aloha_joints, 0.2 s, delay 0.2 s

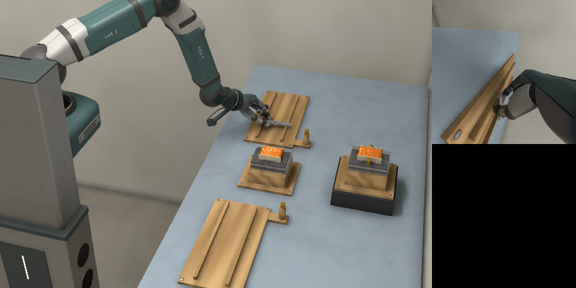R joints 41 65 97 -41 -63, 540 -452 26, 6 -77 -64, 100 7 1, 9, tips 15 30 125, 15 64 126, 6 43 74. Torso joints 739. Base. Camera -1081 -791 1082, 78 25 -57, 30 -95 0
[0.720, 1.127, 1.688, -0.717, -1.104, 0.09, 0.015, 0.030, 0.125, 0.015, 0.064, 0.126, 0.006, 0.043, 0.074, 0.739, 0.000, 0.000, 0.000]

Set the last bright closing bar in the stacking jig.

[0.720, 1.127, 1.688, -0.717, -1.104, 0.00, 0.015, 0.033, 0.124, 0.015, 0.059, 0.125, 0.006, 0.043, 0.074, 0.739, 0.000, 0.000, 0.000]
